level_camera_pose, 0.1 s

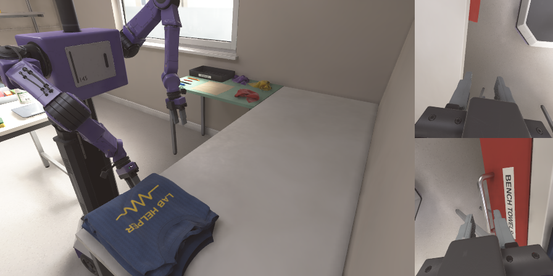R -298 704 754, 46 82 -33, 67 -57 -48, 36. L -134 514 1043, 17 98 -12, -80 21 57, 43. Base. Camera 1416, 0 50 86, 100 0 0
R425676438546582467567443452036 L466628511517598488420521557043 B500500500

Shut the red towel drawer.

R421673439544584469568446451038
